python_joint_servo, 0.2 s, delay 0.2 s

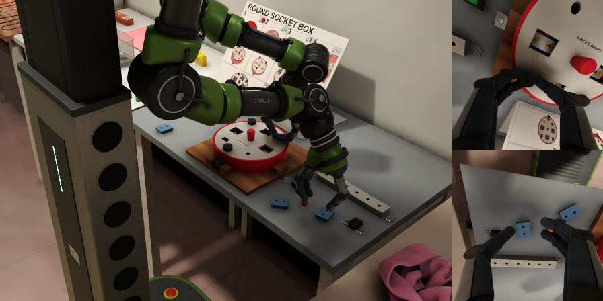R joints 8 -25 99 -37 -64 -99, 292 -304 67, -1 7 -100, -25 97 7, 42, tips 0 -30 146, 12 29 147, -12 29 147. L joints -44 24 46 -16 -106 -24, 414 -57 72, 0 -1 -100, -36 93 -1, 16, tips 0 19 145, 12 -15 147, -12 -14 146. Torso joints 816. Base. Camera -493 -922 836, 53 65 -55, 77 -63 1
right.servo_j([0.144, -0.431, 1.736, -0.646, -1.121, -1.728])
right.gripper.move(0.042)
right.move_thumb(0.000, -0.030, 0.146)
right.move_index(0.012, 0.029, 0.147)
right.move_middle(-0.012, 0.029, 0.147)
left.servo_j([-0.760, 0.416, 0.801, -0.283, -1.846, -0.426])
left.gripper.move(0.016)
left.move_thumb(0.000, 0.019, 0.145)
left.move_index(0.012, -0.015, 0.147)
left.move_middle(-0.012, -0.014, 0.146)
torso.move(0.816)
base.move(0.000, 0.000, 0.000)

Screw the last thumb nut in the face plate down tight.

right.servo_j([0.144, -0.430, 1.735, -0.646, -1.121, -1.728])
right.move_index(0.012, 0.030, 0.146)
right.move_middle(-0.012, 0.029, 0.146)
left.servo_j([-0.850, 0.246, 1.054, -0.667, -1.533, -1.194])
left.gripper.move(0.001)
left.move_thumb(0.000, 0.010, 0.141)
left.move_index(0.012, -0.005, 0.143)
left.move_middle(-0.012, -0.006, 0.143)
